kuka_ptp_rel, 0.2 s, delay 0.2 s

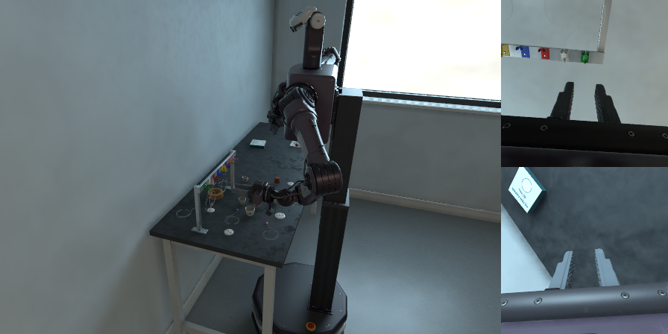R joints 49 113 -83 132 -47 -29 49, 282 -482 219, 24 -29 -93, -78 52 -36, 28. L joints -44 54 -49 118 72 22 31, 288 242 227, 100 -7 0, 7 100 0, 28. Torso joints 881. Base. Camera -54 1323 885, 23 -87 -44, -97 -26 1

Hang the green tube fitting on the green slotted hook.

END
